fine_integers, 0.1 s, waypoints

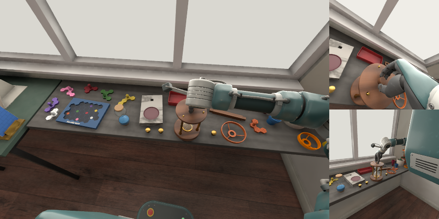R 509 -39 189, 1 1 -100, 98 -18 0, 17, tips 15 30 124, 24 62 126, 7 62 126, -10 40 64, -21 39 57. Base. Camera 127 10 665, 59 11 -80, 18 -98 0
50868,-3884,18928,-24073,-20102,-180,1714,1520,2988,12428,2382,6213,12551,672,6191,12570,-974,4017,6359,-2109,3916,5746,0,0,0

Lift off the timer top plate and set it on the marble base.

50853,-3930,20816,-24073,-20102,-171,164,1621,4095,12185,2272,5663,12446,571,5586,12373,-968,4018,5877,-2080,3971,5387,-2,-4,-1
